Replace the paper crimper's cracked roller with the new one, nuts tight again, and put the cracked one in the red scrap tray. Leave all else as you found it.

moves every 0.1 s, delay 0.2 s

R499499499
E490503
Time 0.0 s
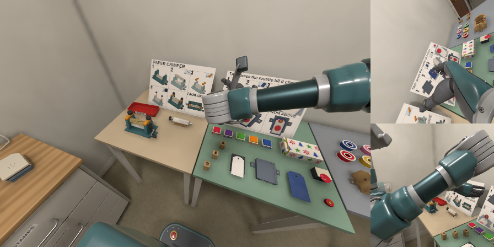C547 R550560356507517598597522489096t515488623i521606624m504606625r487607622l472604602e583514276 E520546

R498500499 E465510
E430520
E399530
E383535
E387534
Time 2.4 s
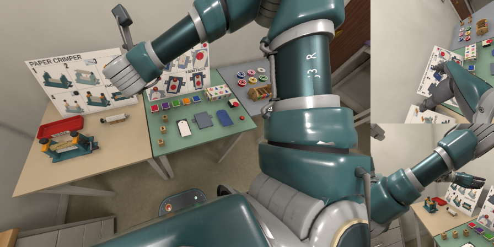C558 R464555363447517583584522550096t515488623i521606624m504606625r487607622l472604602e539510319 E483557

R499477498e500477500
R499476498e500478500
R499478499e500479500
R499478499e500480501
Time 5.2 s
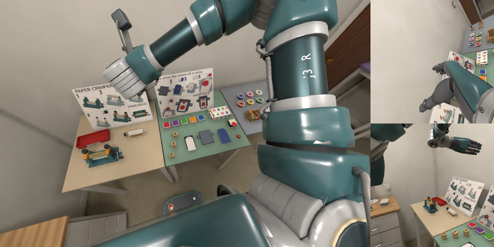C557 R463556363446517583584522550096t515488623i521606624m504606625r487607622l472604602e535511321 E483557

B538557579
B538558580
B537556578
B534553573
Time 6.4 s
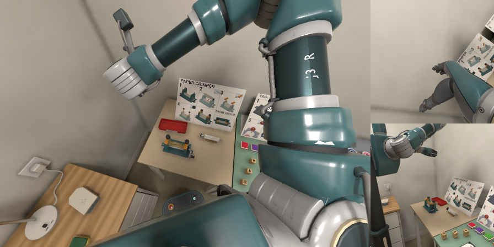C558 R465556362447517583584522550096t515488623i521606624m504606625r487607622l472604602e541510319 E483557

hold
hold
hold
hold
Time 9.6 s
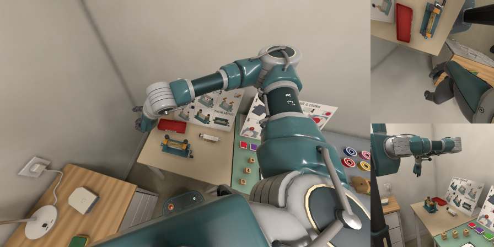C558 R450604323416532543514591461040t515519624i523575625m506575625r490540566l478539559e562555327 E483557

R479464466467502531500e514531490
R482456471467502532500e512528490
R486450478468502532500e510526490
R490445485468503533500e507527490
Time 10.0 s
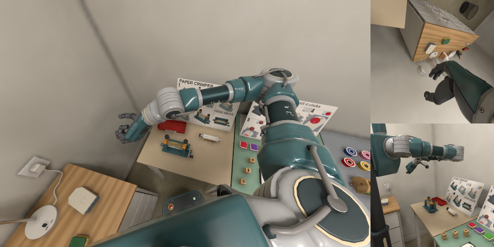C558 R441593308407513535480561423042t515518624i524575625m506575625r490540566l478539559e568568324 E483557

R494442493468504533500
R499440499468504533500e500525491
R504441507469505533500e498521493
R509444515469506533500
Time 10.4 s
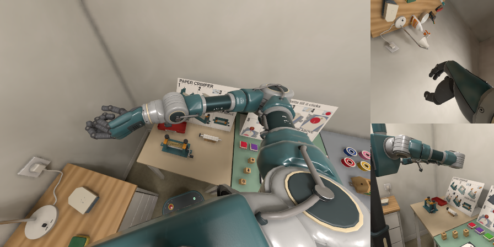C558 R438571303408489539460508409042t515518624i524575625m506575625r490540566l478539559e571579320 E483557

R514450523468507532500e491533488
R519456530467507531500
R522465535467508530500
R525473540466509530500
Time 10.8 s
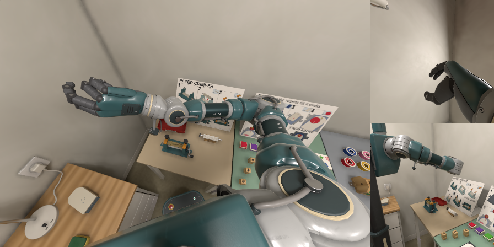C558 R441551309419473552461458418042t515518624i524575625m506575625r490540566l478539559e569590316 E483557

R525485544465510529500e480532485
R525497546464510527500
R523510546463510525500
R520521545462510523500
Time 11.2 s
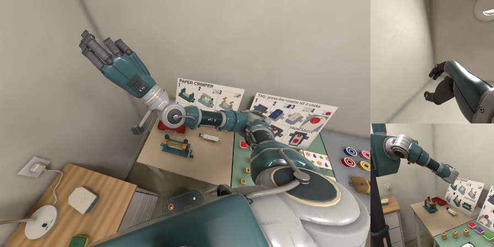C558 R453538327439475575485410458042t515518624i524575625m506575625r490540566l478539559e563603311 E483557

R515533541461511520500e468529481
R510545536460511518500e466526480
R504555529460510514500e465525478
R499562520460509511500e465521477
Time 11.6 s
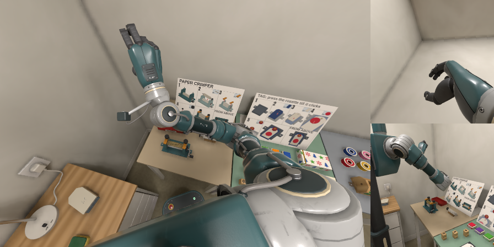C558 R462545345452497588511401502042t515518624i524575625m506575625r490540566l478539559e553615303 E483557

R494566511461508508500e472513485
R491568503462507505500e482501498
R490568496465507501500e484501499
R490567490467506498500e481507490
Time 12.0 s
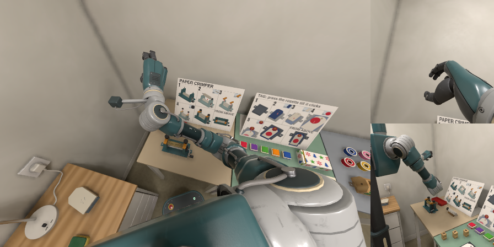C558 R464573356461542582533424556042t515518624i524575625m506575625r490540566l478539559e541623295 E483557

R490568484468505496500e479512481
R493566481470504494500e482512479
R497567479472504492500e486511479
R502567478474504490500e491511479
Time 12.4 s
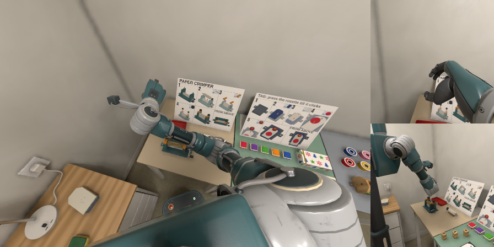C558 R461598353466572560539452579042t515518624i524575625m506575625r490540566l478539559e534625291 E483557

R508566478476505489500e496510480
R514565479479505488500e501509481
R519562481481505488500e505508483
R523558483484505488500e509507485
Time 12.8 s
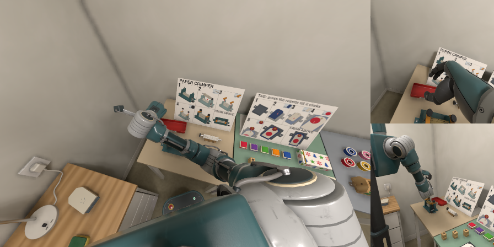C558 R461630343480594526540484590042t515518624i524575625m506575625r490540566l478539559e530629283 E483557

R524547487488504490500
R520535491491503492500
R513521495495502495500
R505509497
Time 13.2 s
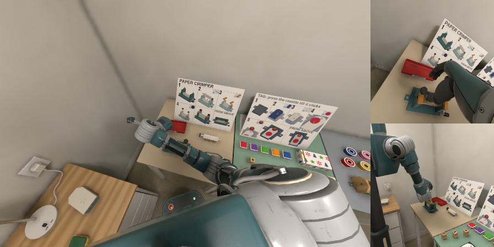C558 R471653336496600505545498589042t515518624i524575625m506575625r490540566l478539559e533632276 E483557

R501502498
R499499499500500500500
hold
R499499499
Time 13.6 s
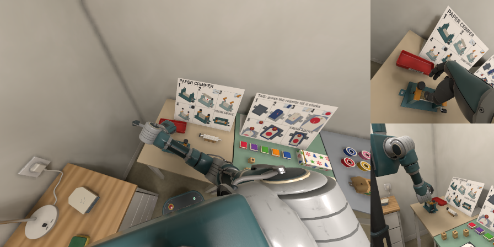C558 R474659334500600500546500589042t515518624i524575625m506575625r490540566l478539559e535633275 E483557

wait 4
R499499498
hold
hold
hold
R495513501t500501500m500499500
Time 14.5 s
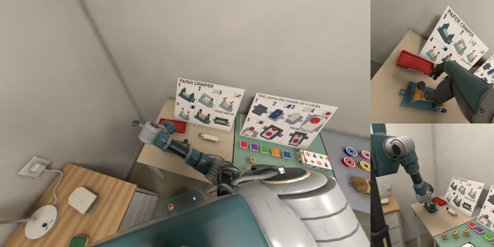C558 R474659334500600500546500589042t515518624i524575625m506575625r490540566l478539559e534633275 E483557

R492525503500500501500t500507499i500497500m500497499r500500499
R493528502t500502500i500498500m500498500r499500500
R498521500t500504500i500496500m500495500
R500512499i500496500
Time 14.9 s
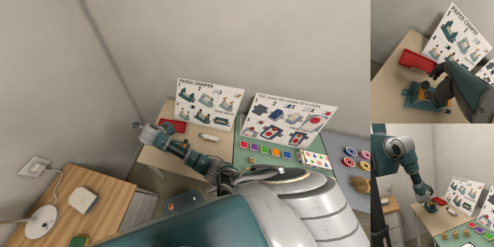C558 R472665335499600500547501589036t515522624i524574625m506573625r490540566l478539559e534633274 E483557

Rt500503500i500496500m500495500
Rt500503500i500496500m500495500
Rt500503500i500496500m500495500
Rt500503500i500496500m500495500
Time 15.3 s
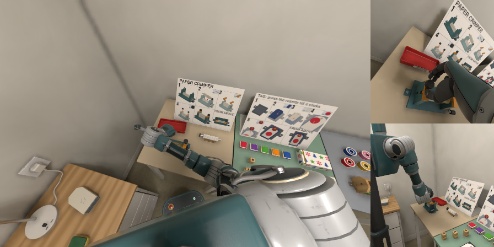C558 R472669335499600500547500589029t515524624i524569625m506568625r490540566l478539559e534634273 E483557

Rt500503500i500496500m500501500
Rt500504500i500498500
Rt500504499i500498499m500496498
Rt501513496i499493498m500491497r500501498l501501498
Rm500491497r500500497
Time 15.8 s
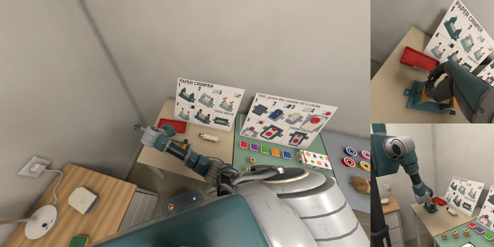C558 R472669335499600500547500589023t515528624i524566626m506567625r490540566l478539559e534634273 E483557

Rt501514496i498491498m500491497l501501497
Rt501515495m500491497r500500497
Rt501516495i499491497r500500497l500500498
Ri499491497m499490497r500500497l500500498
Rt501517495r500501497l500500498
R499499498500489500500i498491497m499490496r500501497l501501498e514499505
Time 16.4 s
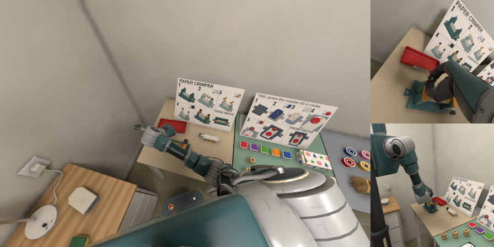C558 R472669335499600500546501589020t515529624i524564625m507565625r490540562l479540556e534634273 E483557

R500500499500469500500t502518494i498490497r500501497l500501498
R500500499501453500500t502519494m500489496l500501498
R500499498501447500500i499489497r500501498l500501498e558486520
R499499498500446501500t500522492i499488496m500489496
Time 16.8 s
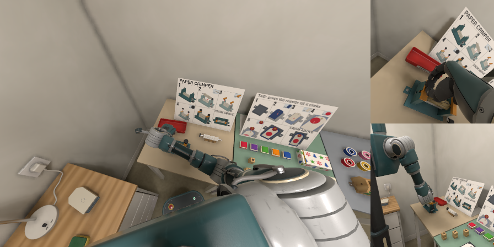C558 R473670335499600500530501595020t516529624i523564625m506564625r490541558l479541553e540633274 E483557

R499499498500446501500r500501499
R499498498500457501500m500488495r500502499
R499498498500477501500
R499498498500492501500
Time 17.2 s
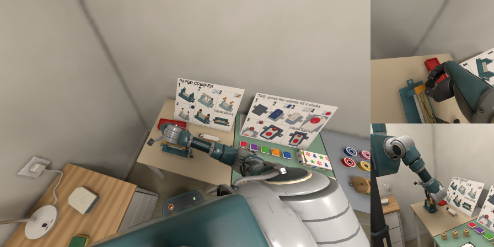C558 R472669335500600500451500587019t517530624i524564625m506564625r490542556l478542551e561626283 E483557

hold
hold
hold
hold
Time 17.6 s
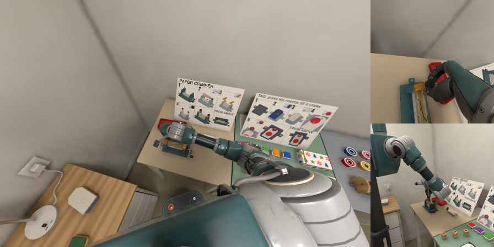C558 R472669335499600500440499580019t516530624i524564625m506564625r490543556l478542551e566623286 E483557

hold
R498499498500480500500t500519494i498489497m500489496
R498500498500461499500t500517495i498490497
R499499499499451499500t501516495i498492497m500489496
R499499498499451500500t501515495m499490496
R499499498499452501500i498493498
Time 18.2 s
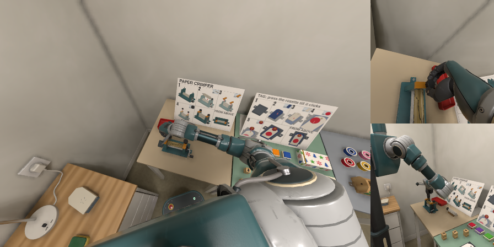C558 R472669335500600500422500562019t515530624i524563625m506565625r490543556l478542551e569618292 E483557

R499499498500453501500m500491497
R499499498500453500500m501492497
R499499498499452500500t500515496
R498499498499463500500
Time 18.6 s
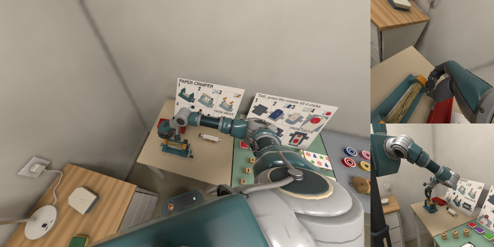C558 R472669335500600500400500501019t515529624i523563625m505564625r490543556l478542551e569605305 E483557

R499499498499481501500i499494498
R499499498500494500500
R499499498500499500500m499494498
hold
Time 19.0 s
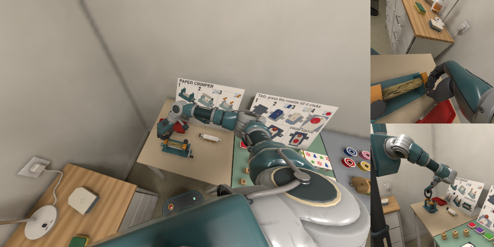C558 R472669335500600500411500454020t515528624i523563625m507563625r490543556l478542551e561603311 E483557

R499499498
hold
hold
R499499498500479500500
R499498498500457500500
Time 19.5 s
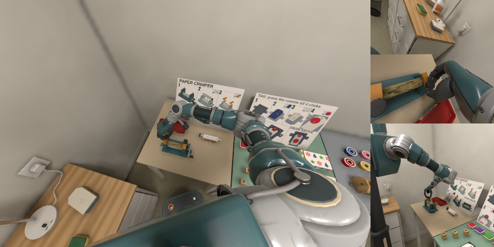C558 R472669335500600499412500452020t515528624i523563625m505563625r490543556l478542551e561603311 E483557

R498498499500444499500
R498498498500443499500
R499498498500443500500
R499498498500443500500
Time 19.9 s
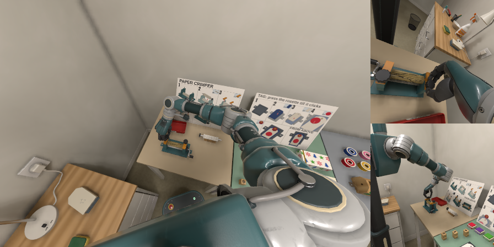C558 R472669335500600500452500413020t516529624i523563625m505563625r490543556l478542551e549601315 E483557

R499498498500443499500e451484504
R499498498501444499500
R499498498501444499500
R499498498500448499500t499512497i500495499m500495499
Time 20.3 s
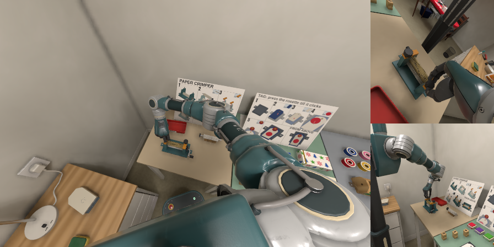C558 R472669334500600500527500404020t516528624i523563625m505563625r490543556l478542551e529596318 E483557

R499498498500465499500t499504499i500498499m500498499
R500498498500484499500t500499500i499500500m500501500
R500499498t499499500i499501500
Rt499499500i500502500m500502500
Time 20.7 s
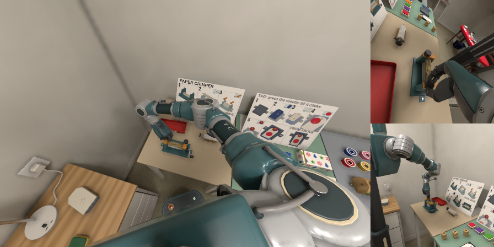C558 R472669335500600500575500433021t517528624i524564625m505563625r490543556l478542551e520593318 E483557

Rt499499500i500502500m500503500
Rt499496500i500504500m500506500r500499501l500499501
Rt499496500i500504500r500499502
Rr500498506l501498505
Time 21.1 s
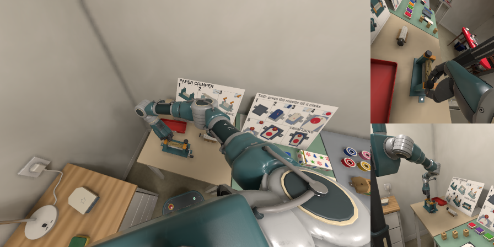C558 R472669335500600500577500436027t516525624i523567625m505567625r490543556l478542551e519592318 E483557

Rt499499500i500502500m501502500r500499504l501499504
Rt499500500m501501500r500499507
Rr500499505l501499503
R500499499r500499503
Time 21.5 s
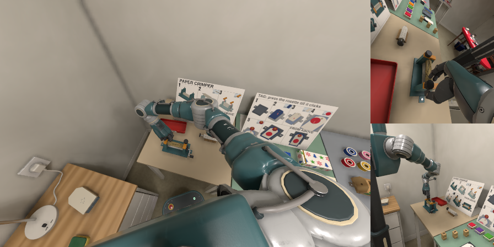C558 R472669335500600500577500436034t515522624i523571625m506571625r490541561l479540555e519593318 E483557

Rr500500502l500499502
Rl500500502
hold
R500500499501512500500
R500500499501532500500e509503500
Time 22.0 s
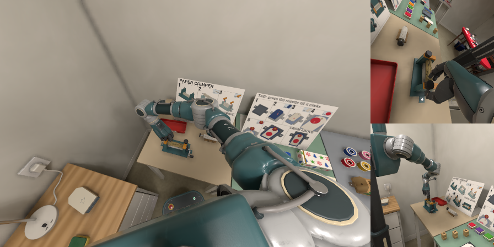C558 R472669335500600500577500436034t515522624i523571625m506571625r490540566l479539559e519592319 E483557

R500500499500549500500
R500499499500556501500
R500500498500557501500
R500500498500557500500e546511497
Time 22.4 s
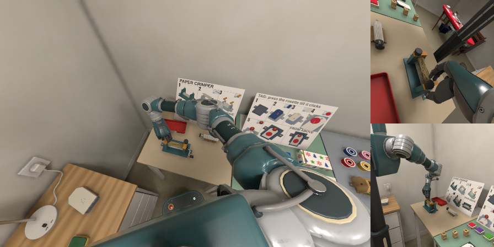C558 R472669335501600501549500413034t515522624i523571625m506571625r490541566l479539559e523594319 E483557

R500500498500557500500
R500500498500557501500
R500500498500557501500
R499499498500557501500e553509483
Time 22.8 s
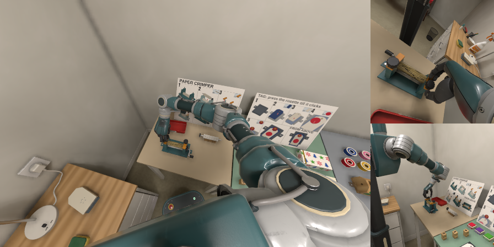C558 R472669335501600500463500407034t515522624i523571625m506571625r490541566l479539559e540599317 E483557

R499499499501556501500
R499499498501554501500
R499500498501552501500e534510478
R498500498501549501500
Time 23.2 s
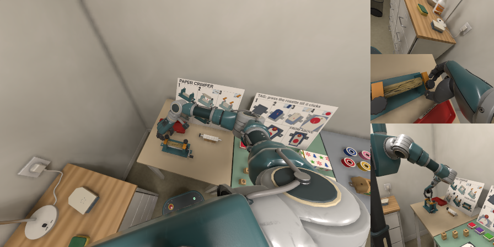C558 R472669335501600499409501460034t515522624i523571625m506571625r490541566l479539559e560603311 E483557

R498500498501546501500
R498499497501546501500
R498499498501548501500
R498499498501551500500
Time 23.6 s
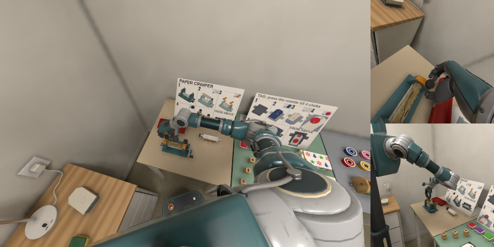C558 R472669335500600499403501525034t515522624i523571625m506571625r490541566l479539559e571607303 E483557

R498500498501554500500
R498500499501556500500
R498500499501557500500
R499499499501557499500
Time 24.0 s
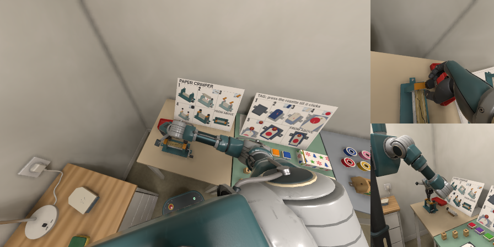C558 R472670335499600499444501583034t515522624i523571625m506571625r490541566l479539559e567620290 E483557

R499499498501558499500e441521477
R499499498501558498500t500506500i500496500m500495500
R499499499501557498500
R499499498500544499500t500505500i500496500m500495500
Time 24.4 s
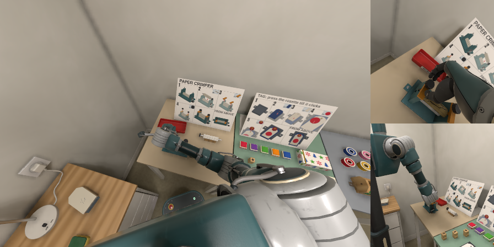C558 R472670336498600499509501600034t515522624i523571625m506571625r490540566l479539559e548632278 E483557

R499499498500523499500t500502500i500496500m500495500
R500499498500504499500t500499500i500496500m500495500
R500499499501496499500i500495500m500499500
R500499498500483500500t501506499i500499500m500498499r500500499e519500505
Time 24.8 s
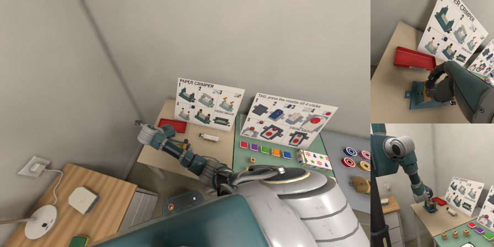C558 R473669335499600500563501578024t515527625i523566625m506565626r490540566l479539559e529633273 E483557

R499499498500465500500t501514497i500497499m500496498r500500497l500501498
R499499499500450500500t501514496i499496498m500494497l501500497
R499499499500445500500i499494498m499493497r500500497l501500497e560489519
R499499499500444500500t500513496i499493498r500500497l501500497
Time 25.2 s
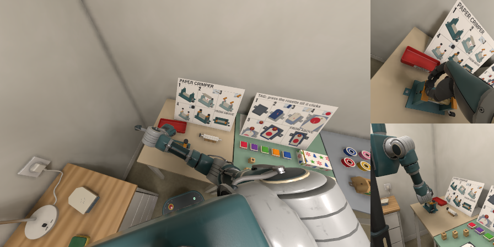C558 R473669335499600500535500594021t515529624i524565626m507564625r490541564l479539558e536633275 E483557

R499499499500444500500t500514496i499492498m500492497
R499498499500444501500t500515496r499500497l500500498
R499498498500444501500l500500498e542463537
R499498498499445501500r500500497l500500498
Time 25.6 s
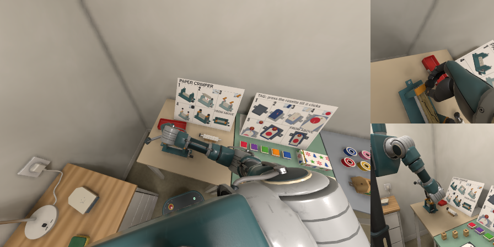C558 R472669335501600500460500592019t515530624i523565625m506563625r491540561l479539555e558627283 E483557

R499498498499448501500
R499498498499451501500r500501498l500501499
R499498498499452501500
R499498497499453500500e488467535
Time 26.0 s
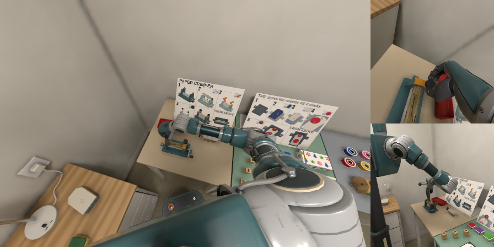C558 R472669335501600500408501540019t515530624i523565625m506564625r490540558l479539553e571613297 E483557

R499498498499453500500r500501499l500501499e480471532
R499498498500452500500
R499498498499450500500
R499498497499447500500t502515496r499501499l500501499
